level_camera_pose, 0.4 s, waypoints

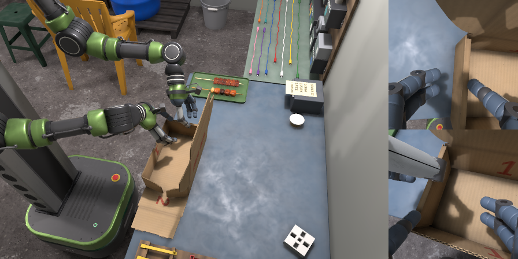R -116 822 638, 60 80 9, 9 4 -99, 79, tips 0 -52 145, 12 44 147, -12 44 147. L -49 828 692, 28 93 -22, -28 -14 -95, 36, tips 0 28 147, 12 -25 147, -12 -25 147. Base. Camera 1684, -3 79 61, 100 4 0
R471706410560580509509504401079t500500500i500500500m500500500 L488707423528593478472486405036t500500500i500500500m500500500 B500500500

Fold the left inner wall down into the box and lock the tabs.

R469701406558581505510499401057t500517500i500487499m500487499 L488699423528594480472488405087t500525499i500475500m500475500
